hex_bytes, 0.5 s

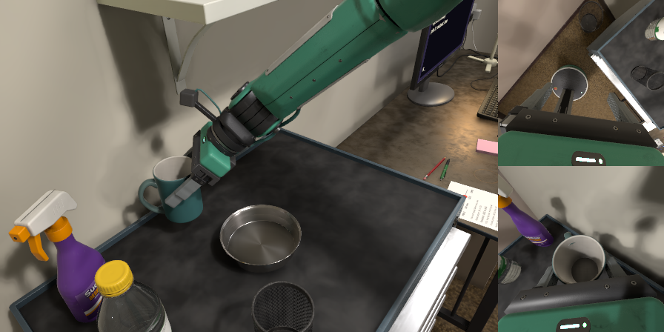R -162 411 518, -75 65 -7, -9 0 100, 76. L 0 238 -39, 0 100 0, 8 0 100, 110. Camera 526, -4 59 81, 100 7 0

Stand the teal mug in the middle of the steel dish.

5A65D243F8008008006727FC8027FF800800800000
